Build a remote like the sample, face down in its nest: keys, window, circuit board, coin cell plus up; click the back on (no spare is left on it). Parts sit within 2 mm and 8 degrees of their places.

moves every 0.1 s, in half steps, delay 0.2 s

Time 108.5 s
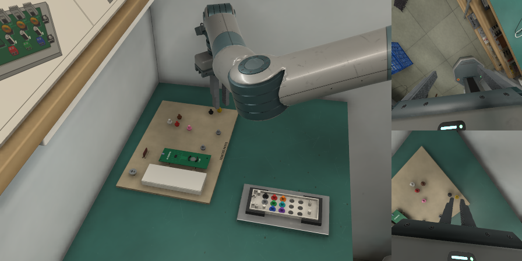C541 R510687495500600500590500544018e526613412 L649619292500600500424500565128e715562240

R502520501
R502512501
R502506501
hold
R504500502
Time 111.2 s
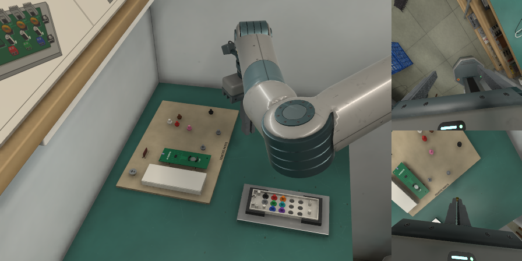C541 R528681452499600501590500544005e539609368 L649619292500600500424500565128e715562240

R556500378
R555500380
R555500380
R553500383
R549504395
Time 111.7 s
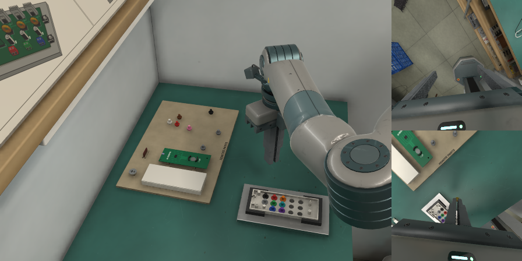C541 R540681426500600500590500544005e558606344 L649619292500600500424500565128e715562240

R542510411
R528516438
R517522466
R506522487
R502518496
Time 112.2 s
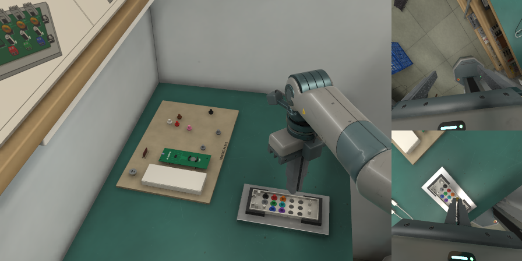C541 R548683408500600500590500544005e577606330 L649619292500600500424500565128e715562240

R499512502
R501508503
hold
hold
hold
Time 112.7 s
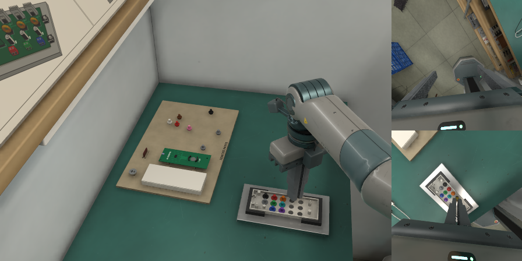C541 R548686407500600500590500544005e578608330 L649619292500600500424500565128e715562240

hold
hold
hold
R500500504
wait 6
R500504500
R501510498
R501514498
